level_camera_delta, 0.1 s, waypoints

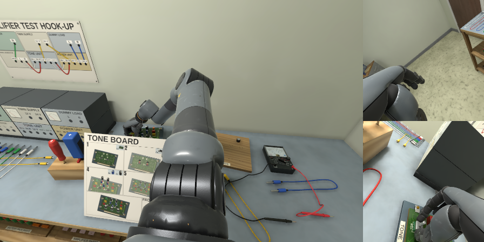R -265 575 655, -4 100 0, -96 -4 29, 3, tips 16 33 124, 25 59 125, 6 45 64, -14 43 57. L -531 224 -267, 0 100 0, 99 0 -12, 96, tips 17 13 122, 29 -106 123, 6 -107 125, -18 -107 121. Base. Head -83 35. Camera 608, 0 58 81, 100 0 0

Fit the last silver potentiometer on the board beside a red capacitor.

R500502500500499500497t504513496i499488496m500499501r500500500 L500500500 B500500500 E505500
